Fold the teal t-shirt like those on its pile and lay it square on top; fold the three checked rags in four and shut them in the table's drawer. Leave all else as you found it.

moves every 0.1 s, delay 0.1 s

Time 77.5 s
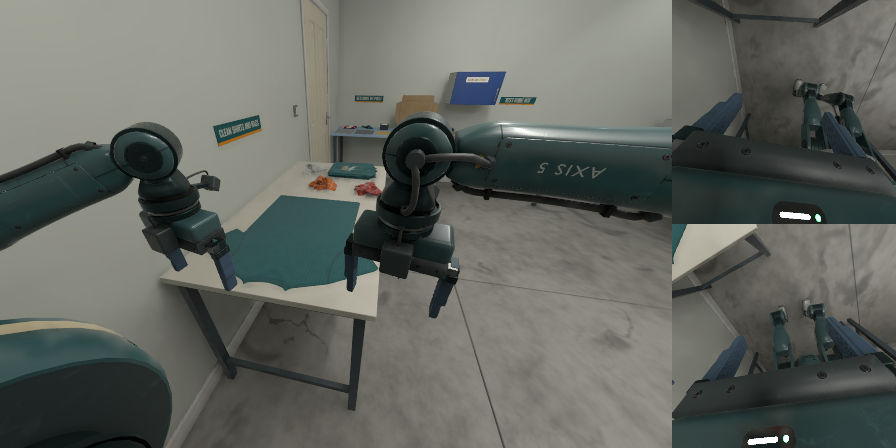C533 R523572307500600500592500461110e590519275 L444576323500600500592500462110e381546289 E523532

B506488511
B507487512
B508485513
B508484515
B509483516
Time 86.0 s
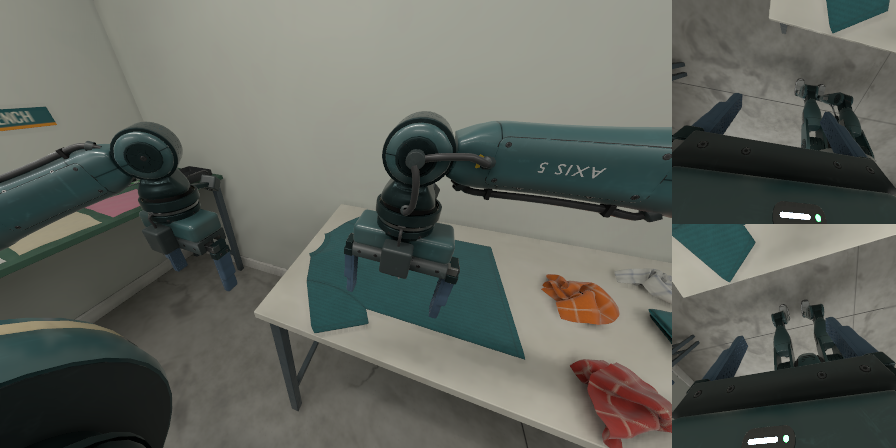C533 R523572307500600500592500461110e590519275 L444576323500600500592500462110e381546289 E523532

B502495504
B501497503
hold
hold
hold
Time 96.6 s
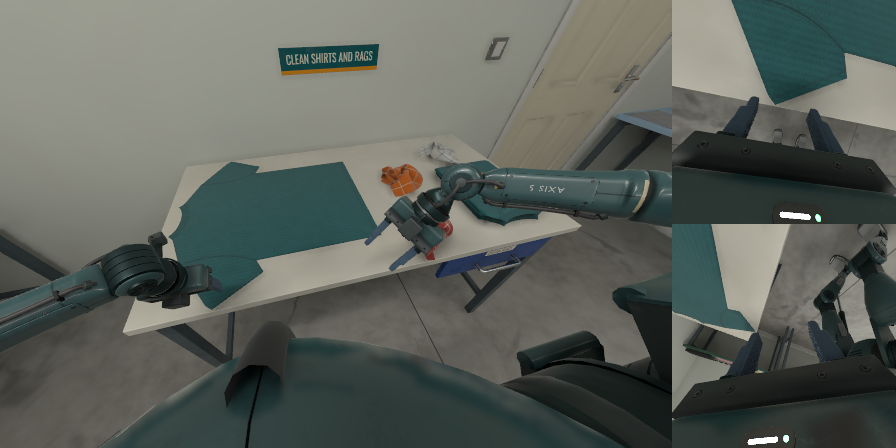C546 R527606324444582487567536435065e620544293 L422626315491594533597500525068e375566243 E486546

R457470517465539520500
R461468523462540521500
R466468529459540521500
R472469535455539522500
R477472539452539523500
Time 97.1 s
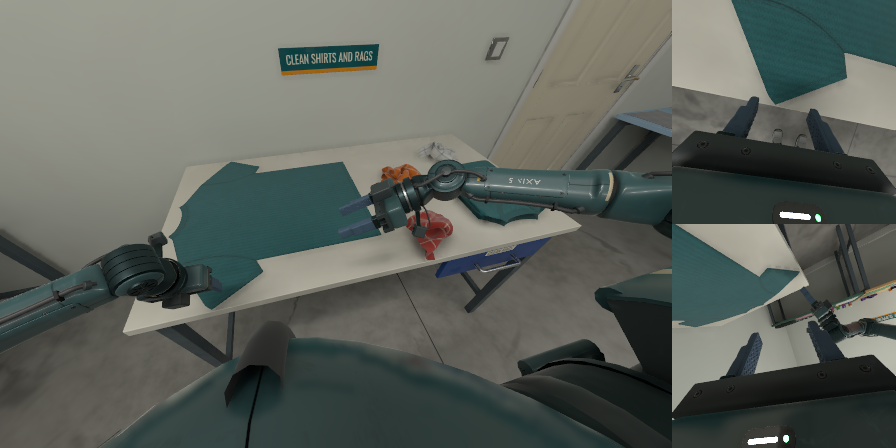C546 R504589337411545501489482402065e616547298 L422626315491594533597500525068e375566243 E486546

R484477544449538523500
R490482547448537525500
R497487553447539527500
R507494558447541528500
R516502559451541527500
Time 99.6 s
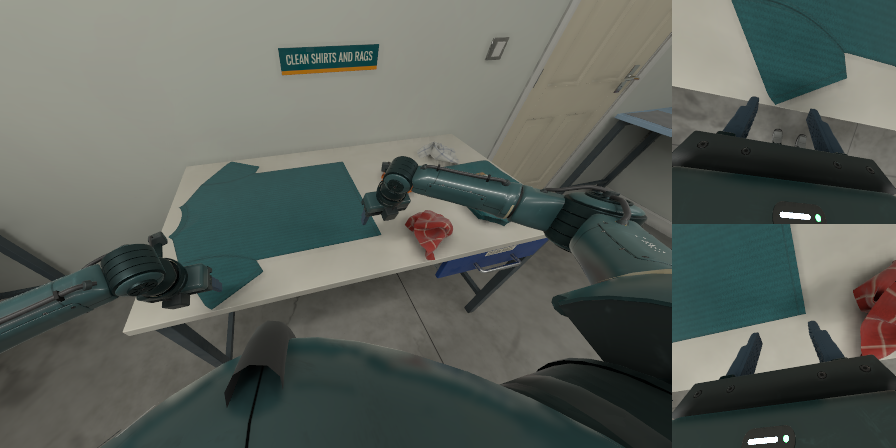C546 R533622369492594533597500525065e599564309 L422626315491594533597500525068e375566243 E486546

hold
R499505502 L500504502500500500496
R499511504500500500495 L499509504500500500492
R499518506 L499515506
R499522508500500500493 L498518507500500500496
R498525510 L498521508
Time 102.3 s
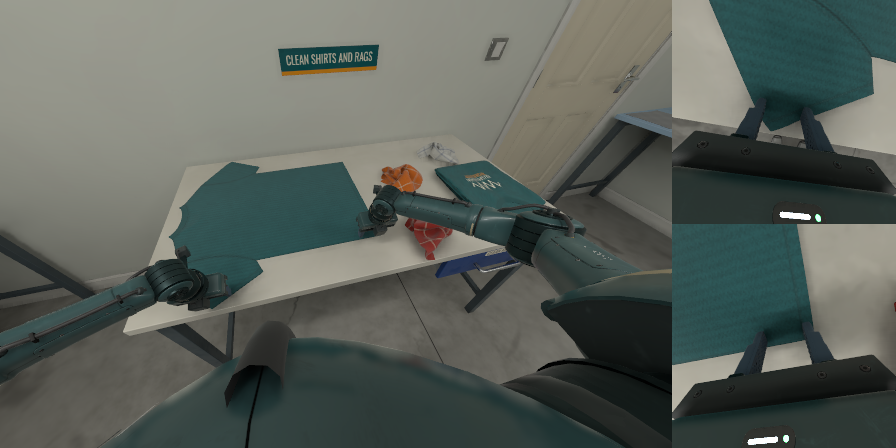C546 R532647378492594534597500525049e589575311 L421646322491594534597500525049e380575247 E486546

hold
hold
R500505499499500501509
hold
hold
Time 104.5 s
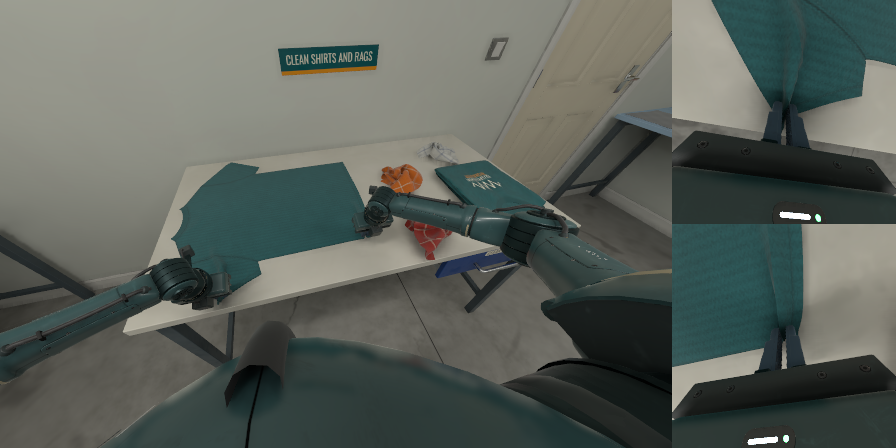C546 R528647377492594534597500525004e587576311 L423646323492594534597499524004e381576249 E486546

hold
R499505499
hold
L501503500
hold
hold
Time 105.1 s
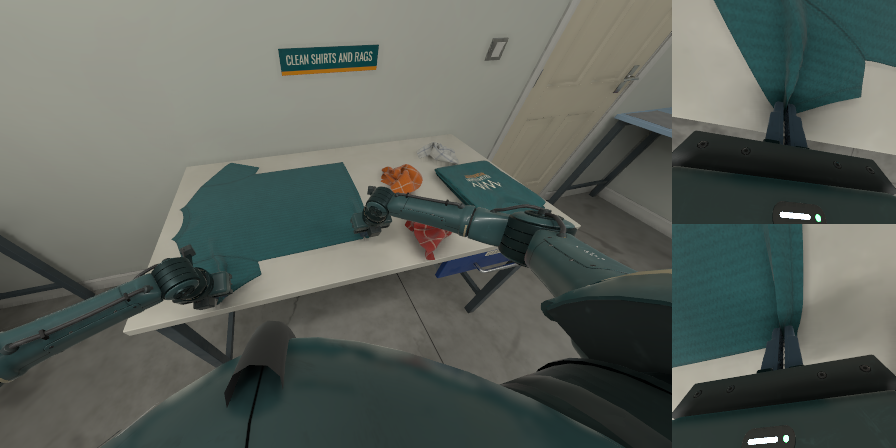C546 R527647377492594534597499525004e586576311 L423646323492594533597500525004e381576249 E486546

hold
R501500496 L501498497500501500500
R502495493 L501493493
R503491490498501501500 L502489490
R503489487 L503488487499500500500
R505492483498500500500 L504492483498500500500
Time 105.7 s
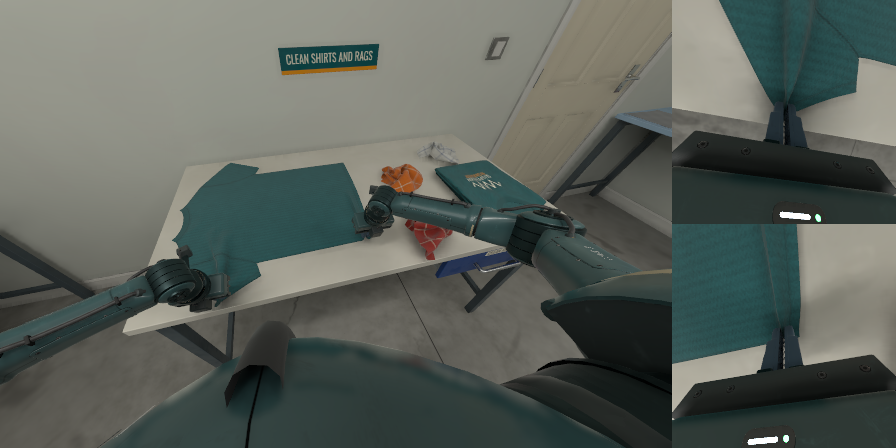C546 R528644373491594532597501524004e589575310 L424643319492594533597500524004e380575247 E486546

R505496480497500499500 L504495480497500500500
R506498479496500499500 L505497478496500499500
R506498478496500499500 L506498478496500499500
R506498478497500499500 L506499477497500499500
R506499477497500499500 L506499476497500499500
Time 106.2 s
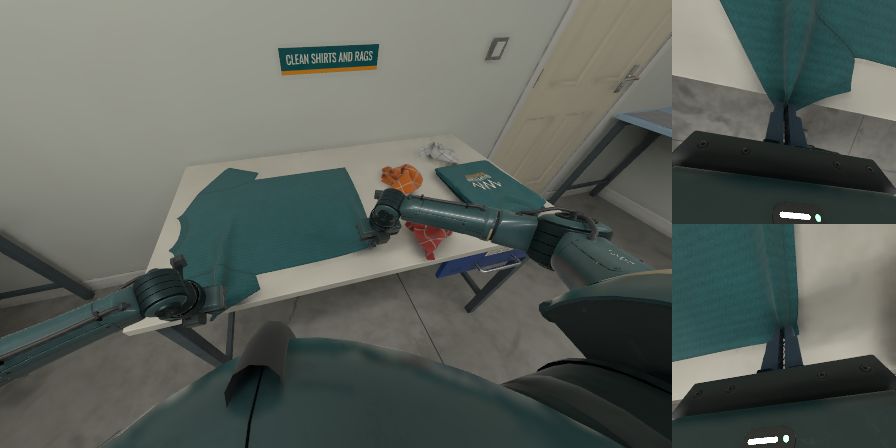C546 R531642362493596527597501524004e595574307 L427641308493596528597500524004e378573243 E486546

R506499475496500499500 L506498476496500499500
R507499474496500499500 L506498475496500499500
R507499474497500499500 L507499473497500499500
R508500473497500499500e513494493 L507500472497500499500e496495491
R508500471496500499500 L507500471496500500500
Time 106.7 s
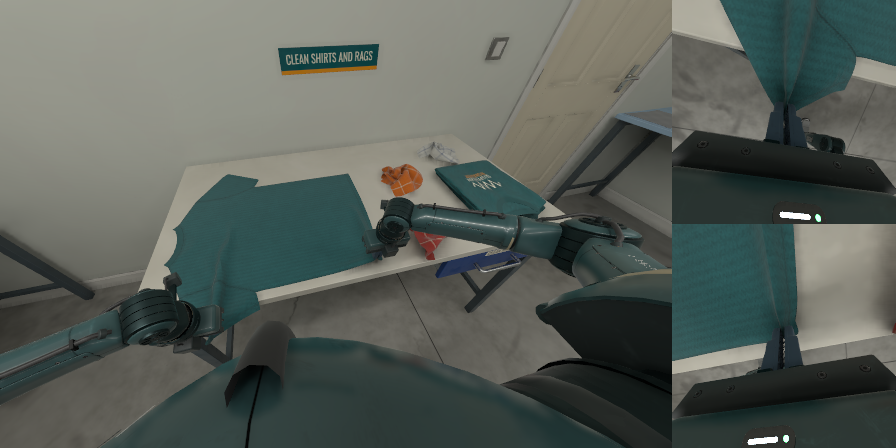C546 R534641349494597522597500524004e602573303 L430640295495597523597500524004e376572237 E486546

R508500470496500499500 L507499471496500500500
R508501468496500499500 L508499469496500499500
R508500468497500499500 L508500468497500499500
R508500469497500499500 L508500468497500499500
R508500471497500500500 L508500470497500499500
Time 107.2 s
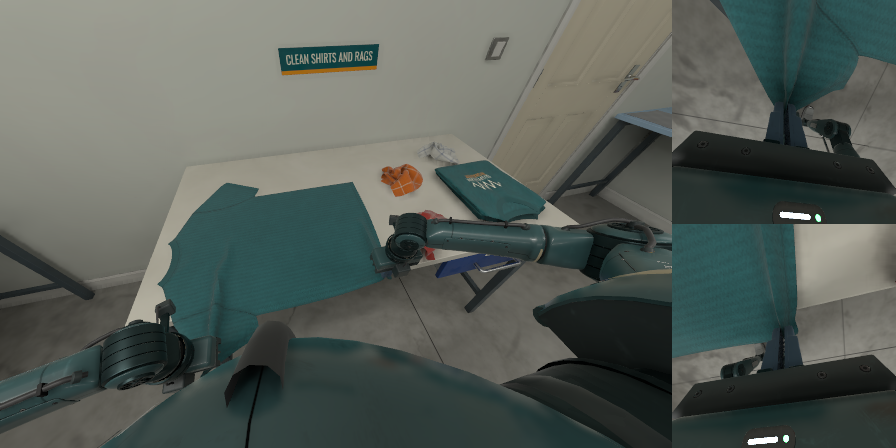C546 R539641332496599516597500524004e608570298 L434640279496599517597500524004e374571232 E486546

R506501476497500500500 L507500476497500499500
R505501482 L505500482
R503500490 L502500490
hold
hold
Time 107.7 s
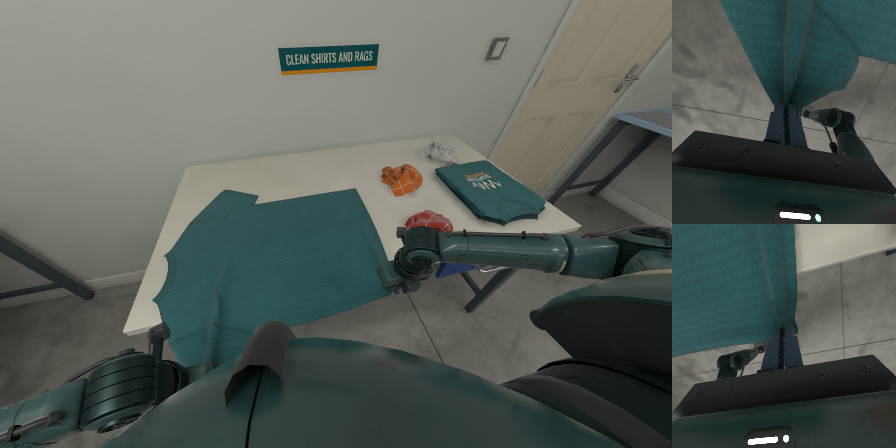C546 R541641323496599513597501524004e613569294 L437639269497599514597500524004e373571227 E486546

hold
hold
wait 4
R500498501499499499500 L500494502
R499495502 L499487504499500500500
R499492503498500499500 L498480507498500500500
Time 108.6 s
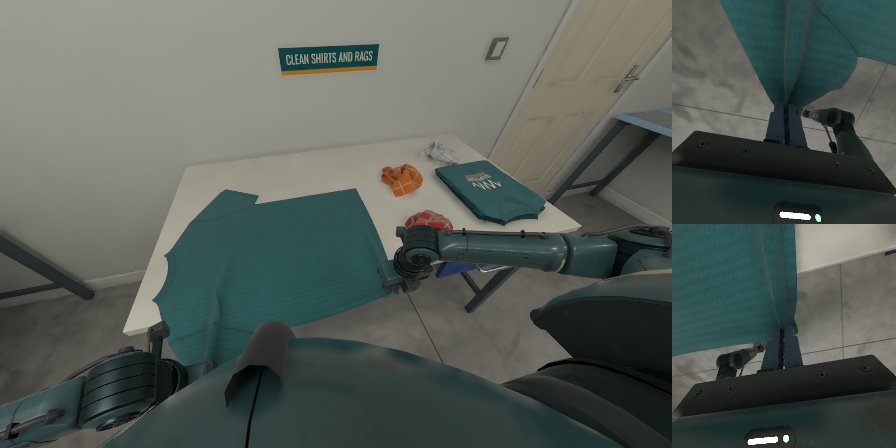C546 R541640323497599512597500525004e612569294 L437638269497599513597500524004e373571228 E486546

R498489505497500499500 L497476510497500499500
R498488507497500499500 L496473513497500499500
R498488508497499499500 L495473516496500500500
R498488508497499499500 L495473519496501500500e498489516
R498489509496500499500 L495474521496500499500
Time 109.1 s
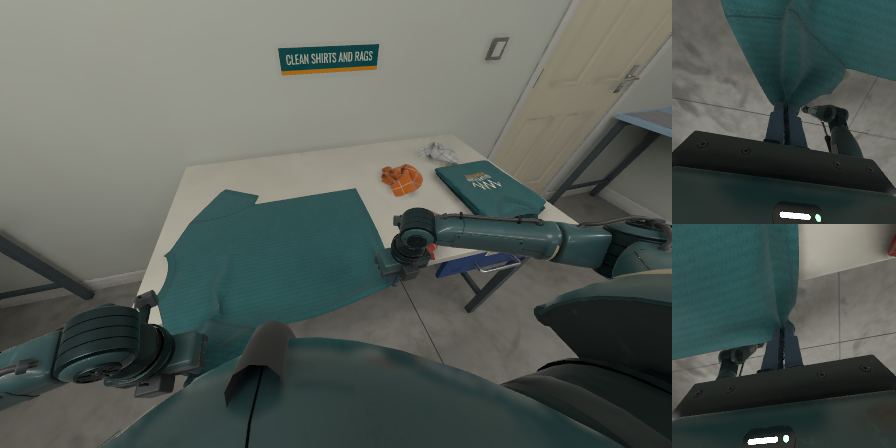C546 R540635326498600507597500525004e611568297 L435624276498600508597500524004e372566232 E486546

R498489510496500498500 L494476523496500499500
R497489511496500499500 L494478524496500499500
R497491512496500499500 L493480526496500499500
R497492512496500499500 L493483527496500499500
R496493512496500499500 L493485528496500499500
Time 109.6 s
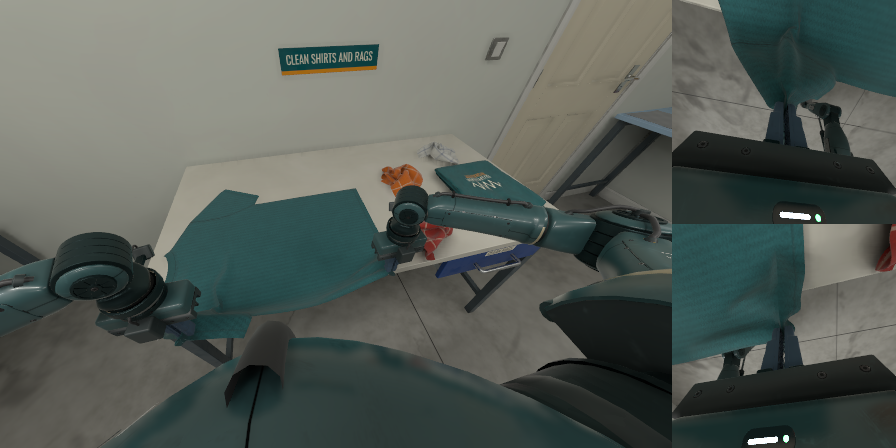C546 R539629332500600500597500525004e607567301 L432612289500600500597500524004e373562241 E486546

R496493513496500499500 L492486529496500500500
R497494514496500499500e489496511 L492487531496500500500
R497495514496500499500 L492490532496500499500
R497498514496500498500 L492494532496500499500
R496499513495500498500 L492498531496500499500
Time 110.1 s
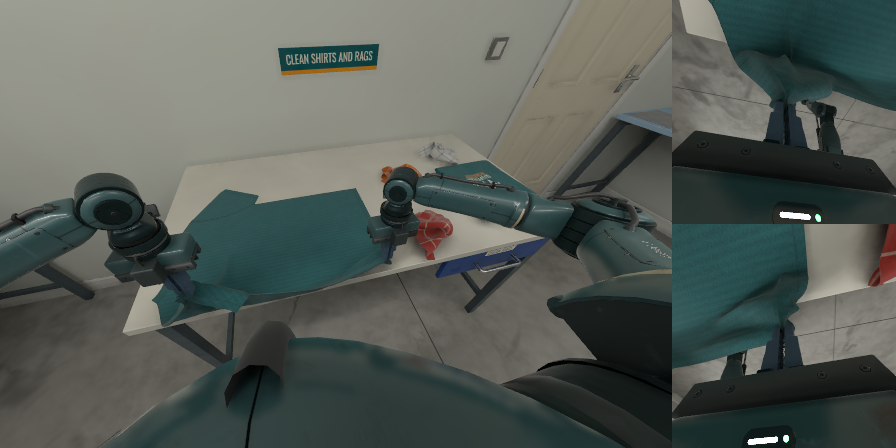C546 R537626339502600492597500525004e601566306 L428605305502600492597500524004e377561252 E486546

R496500514495500499500 L492500532495500499500
R496500514495500499500 L492501531495500499500
R497500514496500499500 L492501530496500499500
R497500512496500499500 L493501527496500499500e513493521
R497501510497500499500 L495502522497500500500e511490518
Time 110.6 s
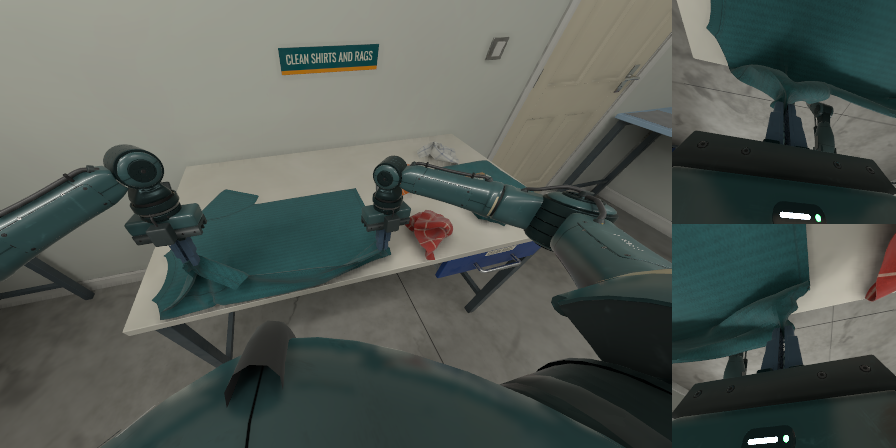C546 R535626346504598483597500525004e594567311 L424606321505598483597499524004e384561264 E486546

R498501507497500499500 L496501517498500500500e508489514
L498501509e504492508
L499500503e501496503
R500500500
hold
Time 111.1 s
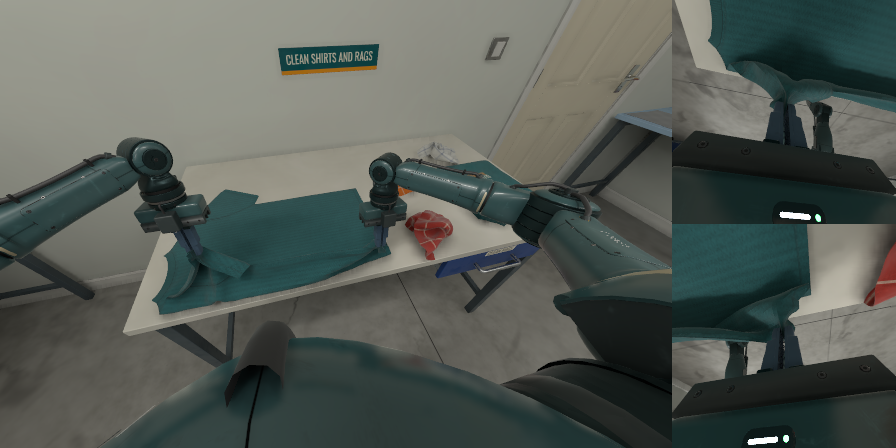C546 R534626349505598479597500525004e590567314 L422606327505598480597500524004e388557271 E486546

hold
hold
hold
hold
hold
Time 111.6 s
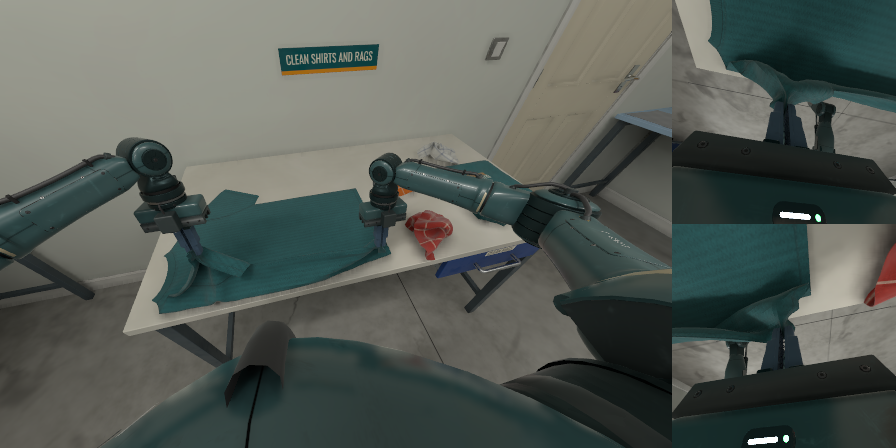C546 R534627349505598480597500525004e590567314 L422606327505598480597500524004e387557270 E486546

hold
R500500499 L500500499 B501500500
R501500497 L500500497 B503500500
R501500496 L501500496 B504500500
R501500495 L501500495 B505500500
R502500494 L502500493 B506500500
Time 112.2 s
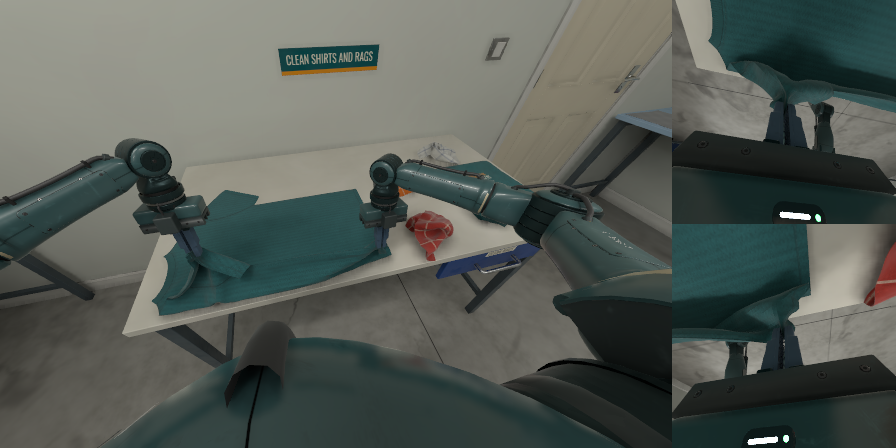C546 R535627348505598480597500525004e590567313 L422606326505598480597500524004e387557270 E486546

R502500492 L502500492 B508500500
R502500491 L502500492 B509500500
R503500490 L502500491 B510500500
R503500489 L503500489 B511500501
R503500488 L503500487 B512500501
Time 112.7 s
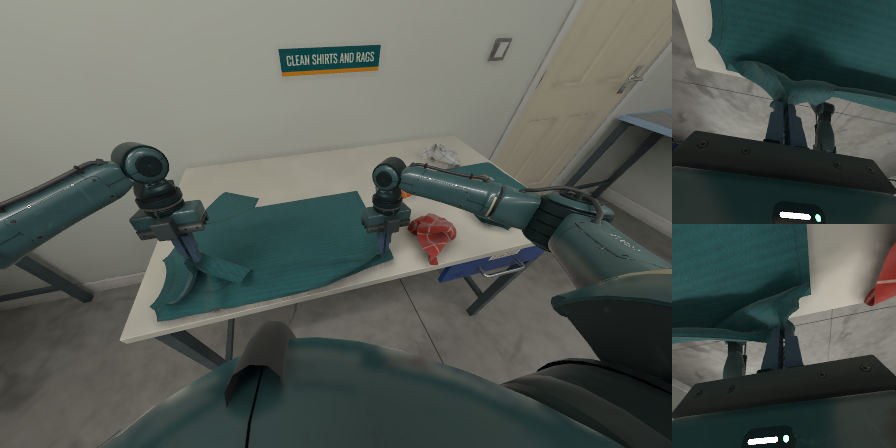C546 R536626343505598480597500525004e594567311 L424606322505598480597500524004e385558267 E486546

R503500488 L503500487 B513500500
R504500487 L503500487 B514500500
R504500485 L504500486499500500500 B515499500
R504500485 L504500485 B516499500
R504500485 L504500484 B516500500
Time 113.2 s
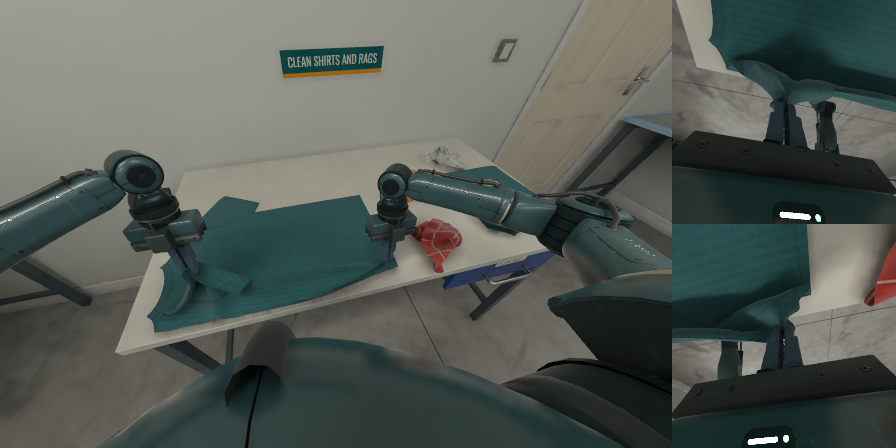C546 R537626336505598480597500525004e598567308 L425606315505598480597500524004e382558263 E486546

R504500484 L504500484 B516500501
R504500483 L503500484 B517500501
R505500483 L504500483 B517500500
R505500483 L505500483 B517500500
R504500483 L504500483 B517500500
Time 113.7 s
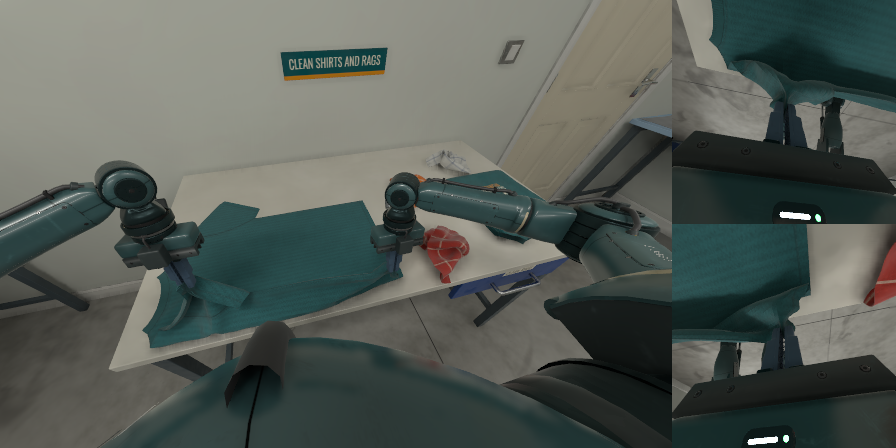C546 R540626328505598480597500525004e603567305 L427606306505598480597500524004e379559258 E486546

R504500483 L504500483 B517500500
R504501484 L504500484 B517500500
R504500484 L504500484 B517499501
R504500484 L503500484 B517499501
R505500484 L504500484 B516500500
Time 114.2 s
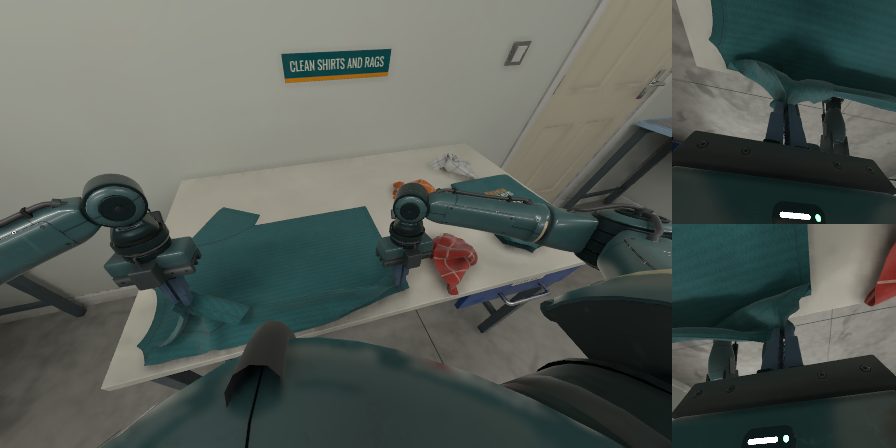C546 R542626319505598480597500525004e607566301 L430606298505598480597500524004e377559253 E486546

R504500485 L504500485 B515500500
R504500486 L503500486 B514500500
R503500486e505495497 L503500487 B514500500
R503500487 L503500487 B513500500
R503500489 L503500488 B512500501
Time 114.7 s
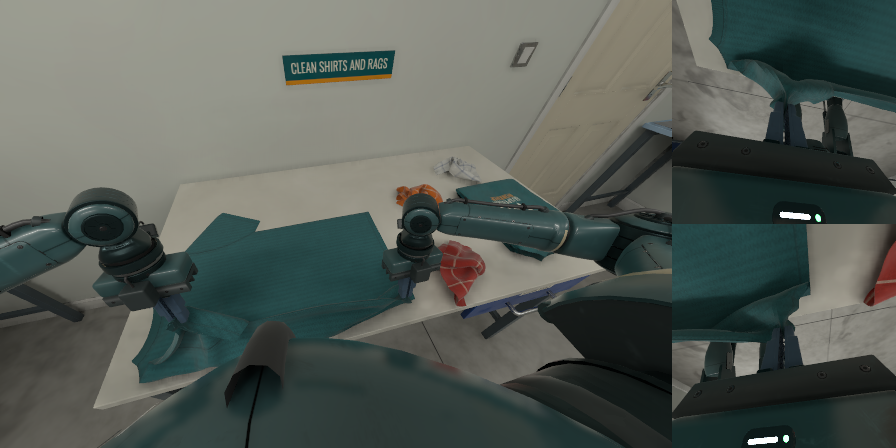C546 R544626311505598480597500525004e611565298 L431606290505598480597500524004e375559249 E486546

R503500489 L503500489 B511500501
R503500490 L502500491 B510500500
R502500491 L502500492 B509500500
R502500492 L502499493 B508500500
R502500494 L501499494 B506500500
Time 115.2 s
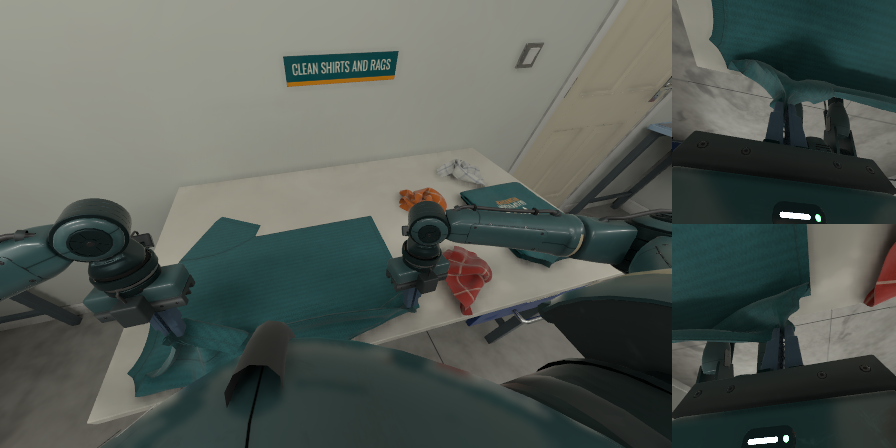C546 R545626305505598480597500525004e614564296 L433606284505598480597500524004e374559246 E486546

R501500496 L501500495500501500500 B505500500
R501500496 L501500496 B504500500
L500500498
L500500499
hold
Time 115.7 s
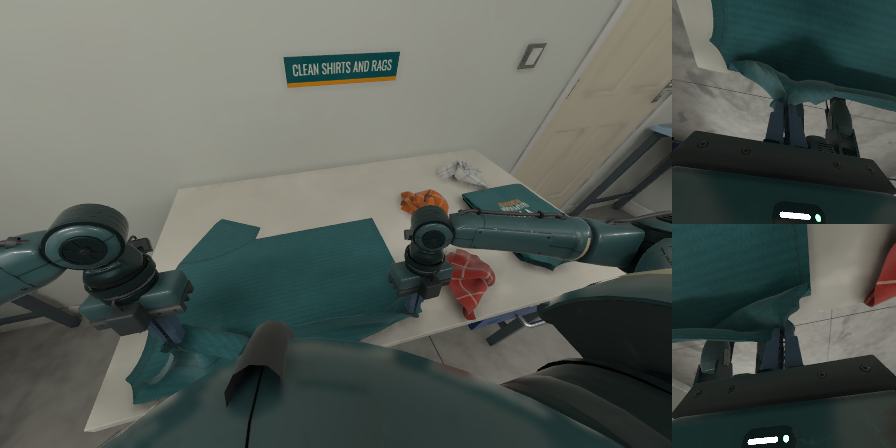C546 R546626303505598480597500525004e614563294 L433606282505598480597500523004e373558245 E486546

hold
hold
hold
hold
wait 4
R500500502499500500500 L499502504499500500500
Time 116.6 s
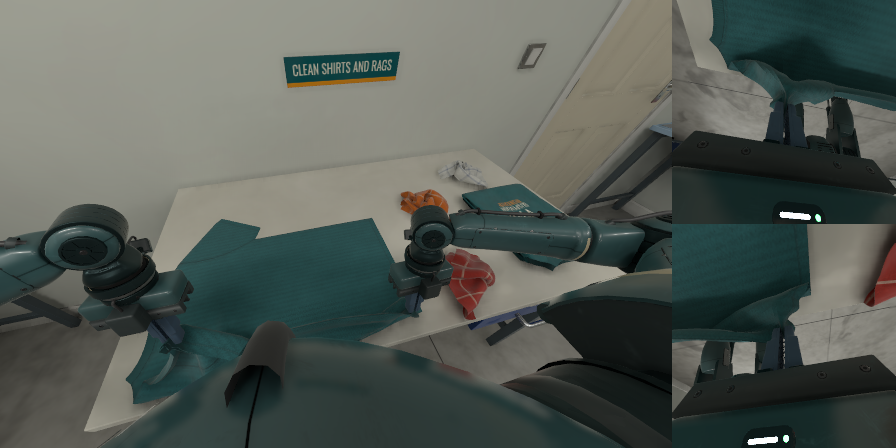C546 R546626303505598480597500525004e614563295 L433606282505598480597500523004e373558245 E486546

R499501504497500499500 L498504509497500499500
R499502507495500499500 L496507514495500499500
R498502508494500498500 L496509517494500499500
R498503509493501498500 L495511519494500499500
R498504509492501498500 L495511520494500498500
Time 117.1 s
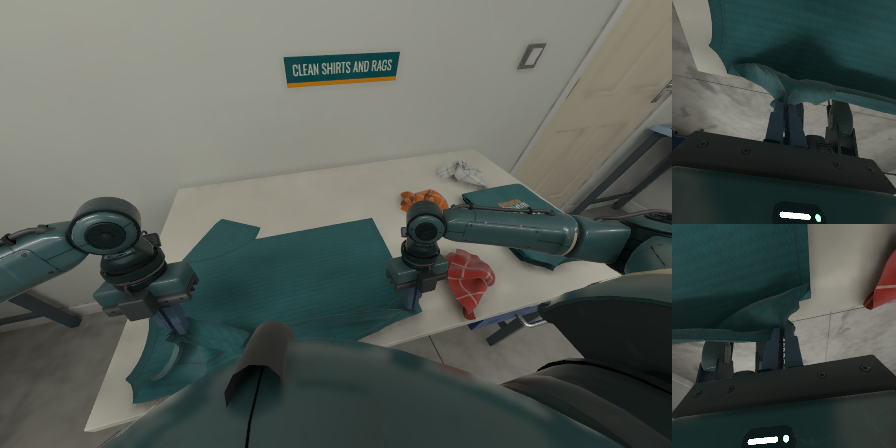C546 R545627305507596473597500525004e612565297 L432608287506596473597500523004e375560249 E486546

R498504509492500498500 L495512521493499498500
R497504510493500498500 L495513521493499498500
R498505510492500498500 L495514520493500499500
R498506509491500498500 L495514519492500499500e512501520
R498506508491500498500 L495514519492500498500e513498522
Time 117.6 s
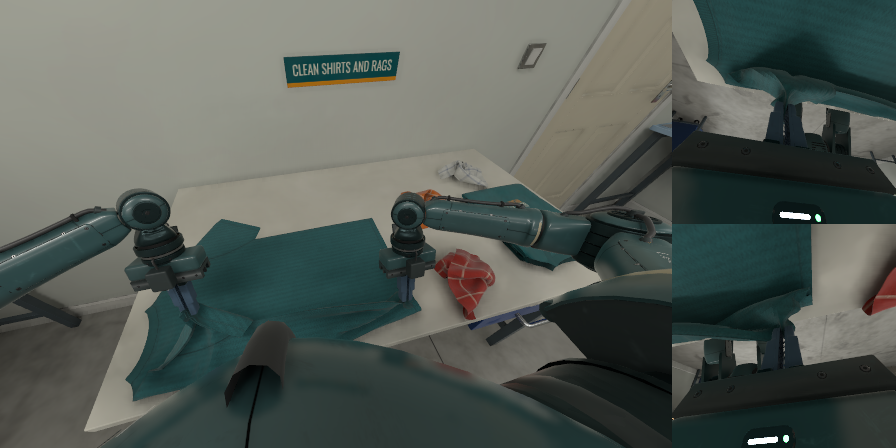C546 R544629311510591460597500524004e606568302 L429615298510592461597500524004e381564258 E486546

R498507508491500497500 L495514520492500498500e515500522
R498508508491500497500 L495516519492500498500e517500523
R497509508491500498500 L496517518492500498500e518499523
R498509508491500498500 L496517516492500498500e520502522
R498509507491500497500 L496518515492500498500
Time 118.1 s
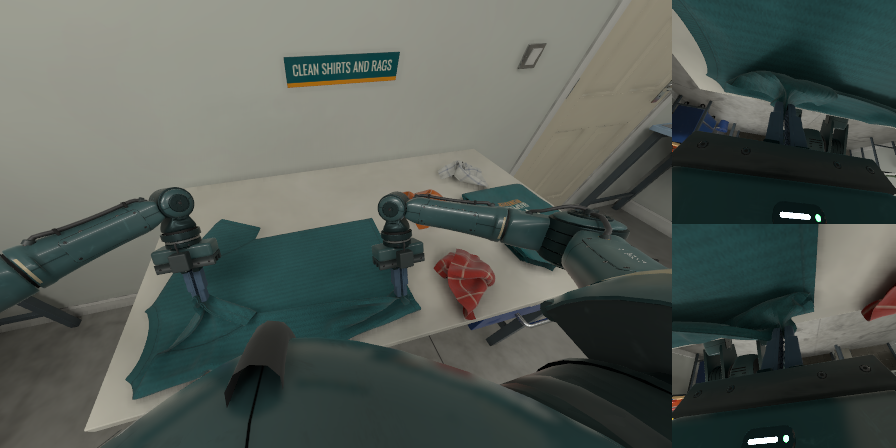C546 R543633315513582444597500524004e597572307 L427623308513584447597500524004e389564270 E486546

R498510506491500497500e481503510 L496520514492500498500
R498510505490500498500e480500511 L497521512492500498500
R499510505491500498500e480501510 L498521510493500499500
R499510504492500498500e481502508 L498520509493500499500
R500508503494500498500e484502507 L498517507495500499500
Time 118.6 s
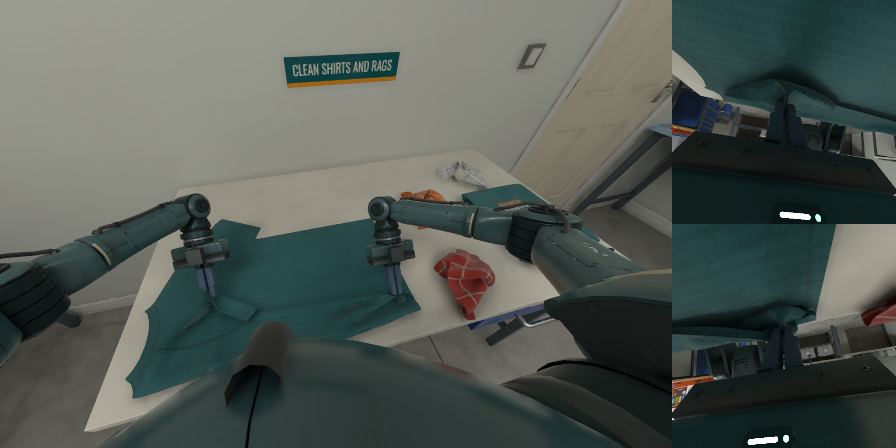C546 R542638318517570431597500524004e587574312 L425634315517574435597500524004e404569280 E486546

R500505502495500498500e488500505 L499512504496500499500
R500503500 L499506502
L500502501
hold
hold
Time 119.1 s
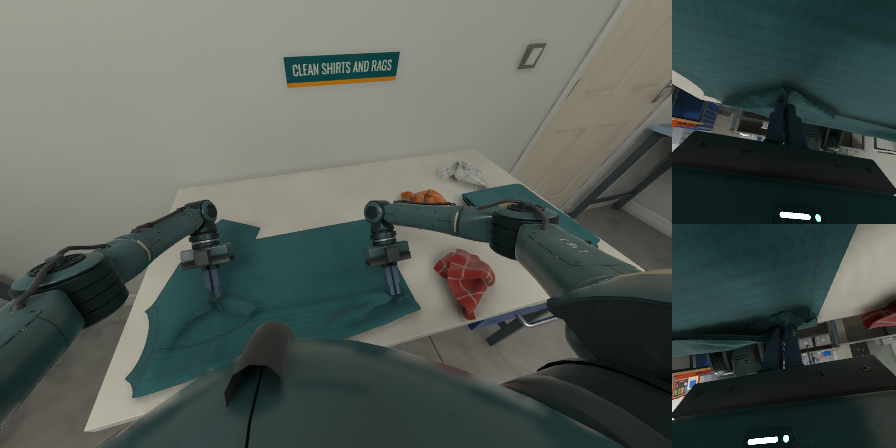C546 R542641319518564426597500524004e582574314 L425639317518569430597500524004e416572286 E486546

hold
L499501503501500501511
L498503505502500501526
L499502505502500501500
L499501504502500500531
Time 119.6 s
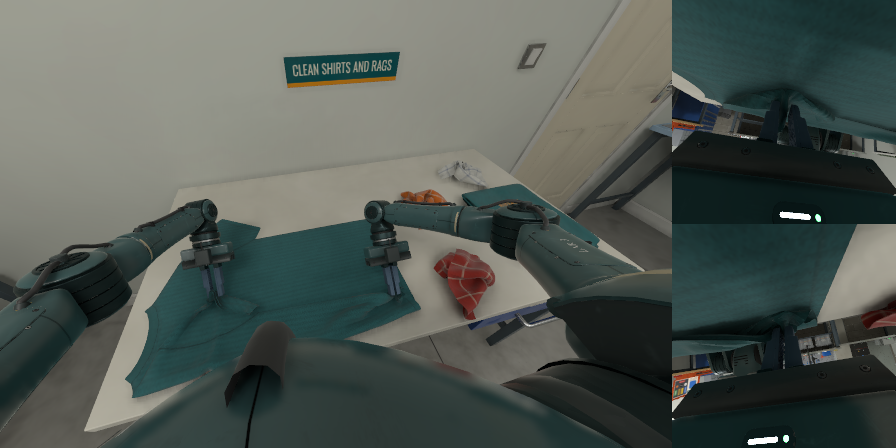C546 R542641319518564426597500524004e582574314 L424640318517571431597500524018e417572286 E486546

L499500504503500500500
L499500505503500501518
L498499507502500501500
L498498509503500501500
L497495512505500501500
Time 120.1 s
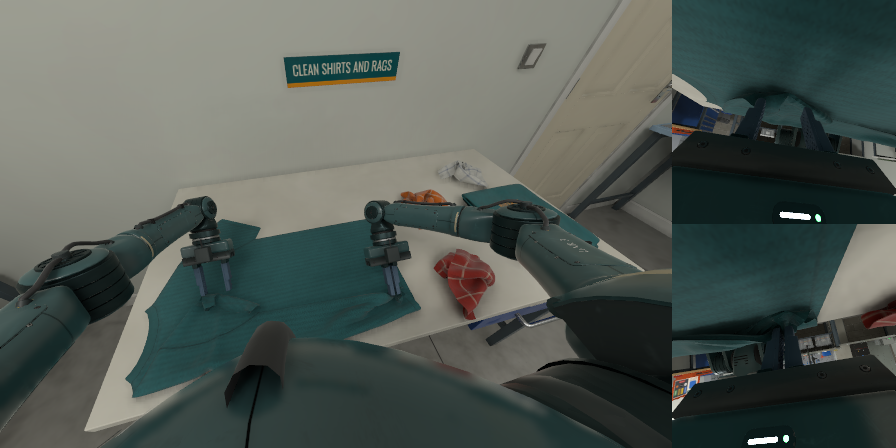C546 R542641319518564426597500524004e582574314 L423640321516574434597500524050e418571287 E486546

L496491515508500502500
L496485516511500503500
L496480516513500503500
L496477517514500503500
L496478516513500503500
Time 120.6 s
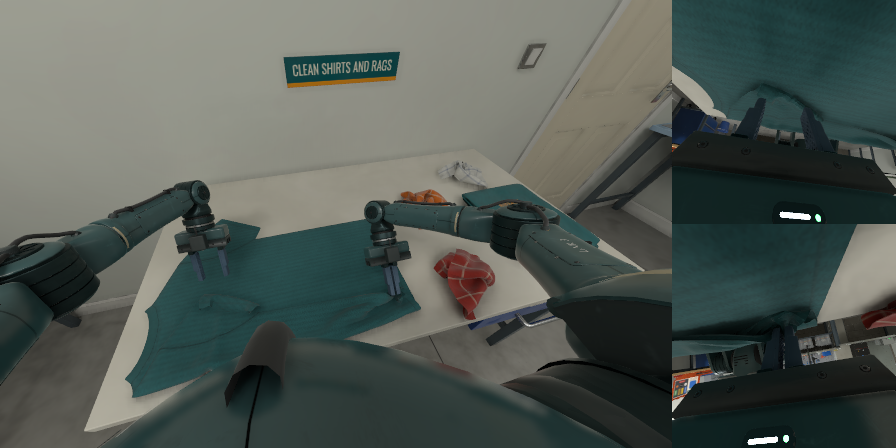C546 R542641319518564426597500524004e582574314 L422632329513585449597500524050e410566286 E486546

L497486510508500502500
L499495503
hold
hold
R501494498e504493502
R502488495e508487503
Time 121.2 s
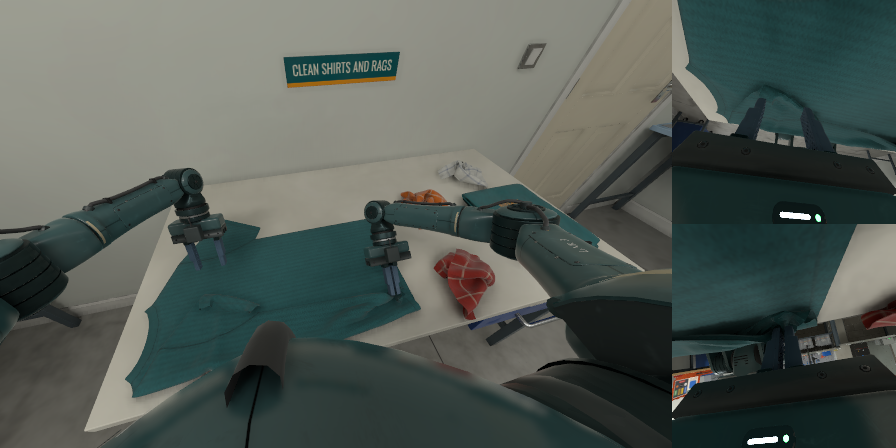C546 R542641319518564426597500524004e582574314 L421627332510590458597500524050e404562283 E486546

R503482491501500501500e515484501 L500500500
R504480488502500501500e520488496
R506483484e521492493
R506488481501500500500e519495492
R507494477501500500500e518495492
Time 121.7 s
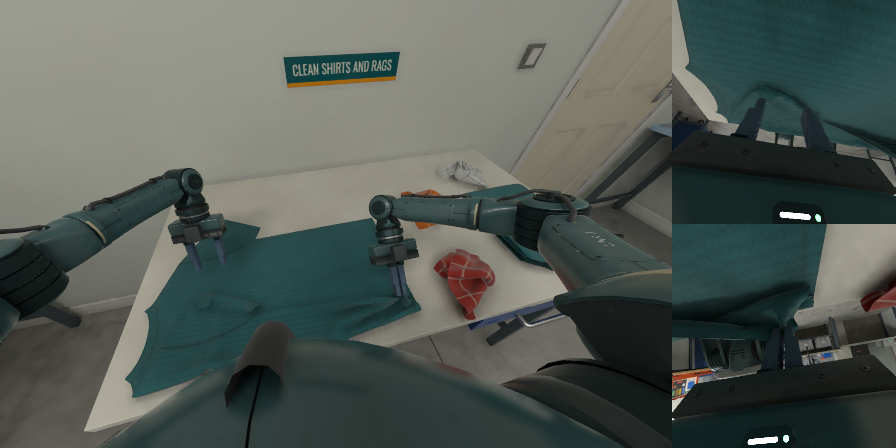C546 R544633313518566427597500524004e590568313 L421627332510590457597500524050e404562283 E486546

R507498474
R508499473
R508500473
R508504475498500500500
R507508479497500500500
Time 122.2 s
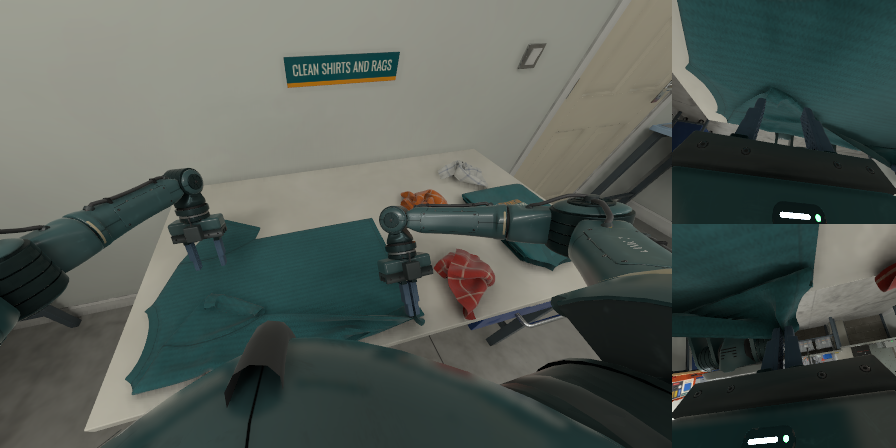C546 R547631300518567428597500524004e599567308 L421627332510590457597500524050e404562283 E486546

R506509484497500499500
R504508489
R502505495499500500500
R501502498
R500501500
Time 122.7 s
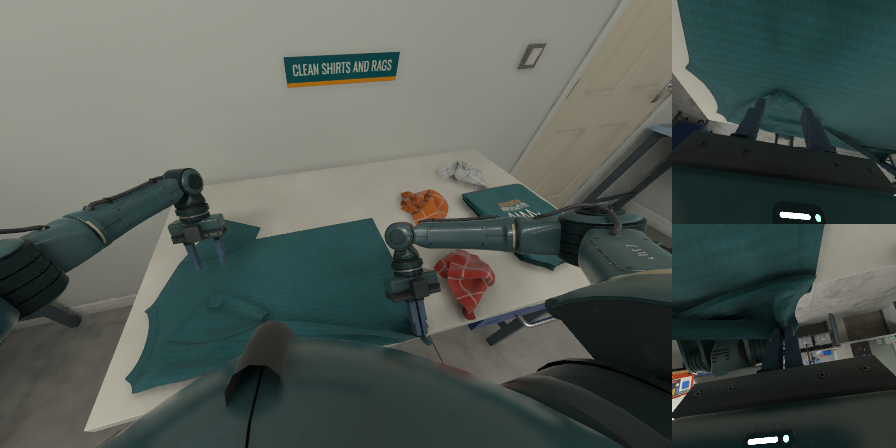C546 R550635292518564426597500524004e602568305 L421627332510590457597500524050e404562283 E486546

hold
hold
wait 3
R498498503499500500500
R496496507497500499500
R495494511496500499500
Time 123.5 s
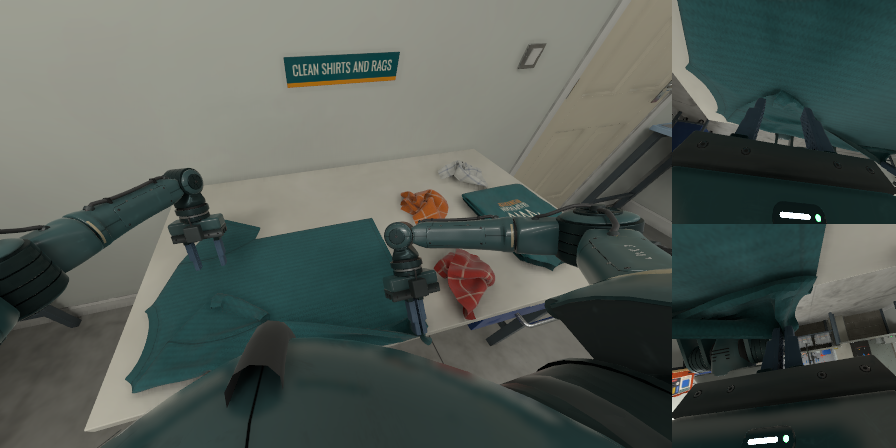C546 R549634293518563425597500524004e602569305 L421627332510590457597500524050e404562283 E486546

R494495513495500499500
R493496514494500498500
R493498515493500498500
R493501515493500498500e479501512
R494505515493500498500e476498514
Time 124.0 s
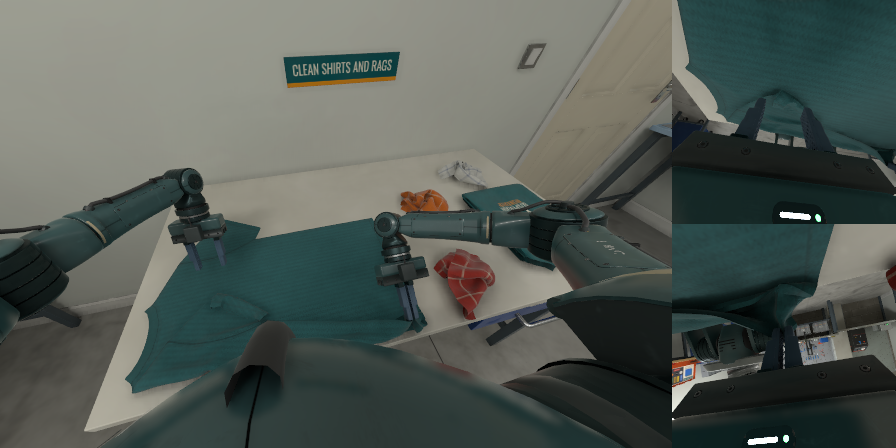C546 R546632300520554418597500524004e594571309 L421627332510590457597500524050e404562283 E486546

R495508514494500498500e475499513
R496510512494499499500e476501510
R497509510495499499500e480502507
R497507507497500499500e485502505
R498504504e492501503
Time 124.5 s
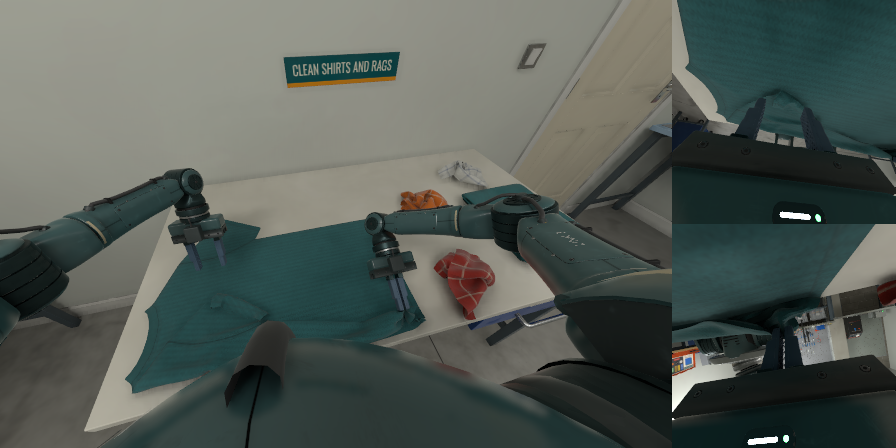C546 R544637307522544413597500524004e582571315 L421627332510590457597500524050e404562283 E486546

Re497500501
hold
hold
hold
hold
R500501502
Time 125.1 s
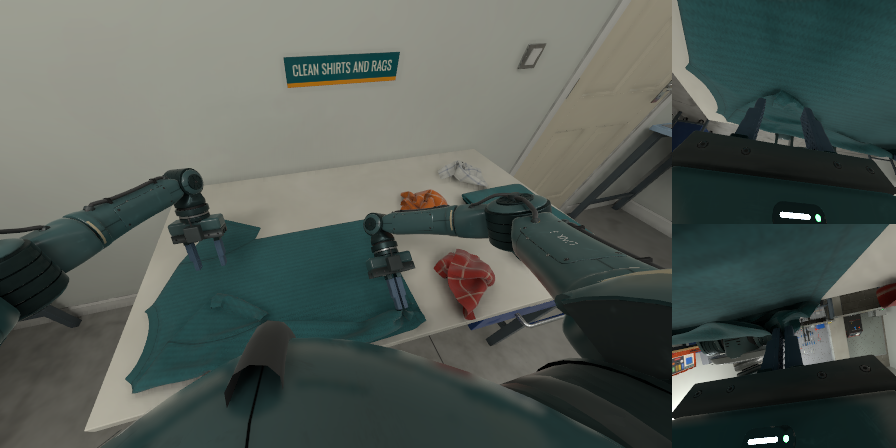C546 R544637307522544413597500524004e580571316 L421627332510590457597500524050e404562283 E486546

R500502506499500500500
R500503509498500500500
R500504511e487500504
R499504511499500500500e484499506
R499504511499500499500e484500504
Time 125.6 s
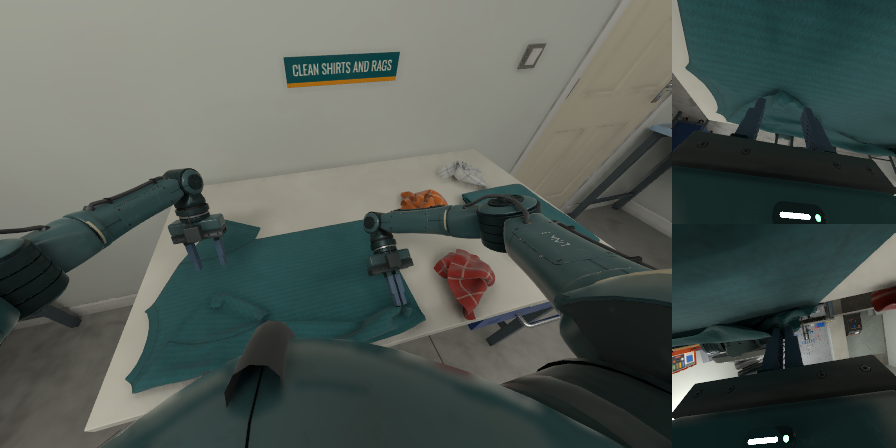C546 R544638310521542412597500524004e576572317 L421627332510590457597500524050e404562283 E486546

R499503509
R500502507499500500500
hold
hold
R500500500
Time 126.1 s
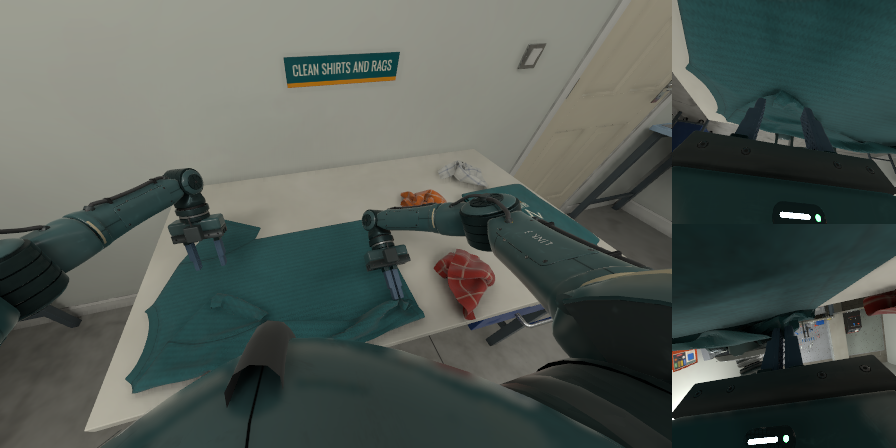C546 R543640315521540411597500523004e570573318 L421627332510590457597500524050e404562283 E486546

hold
R500500501500500500511
R500501502
R499501504500500500521
R499501505
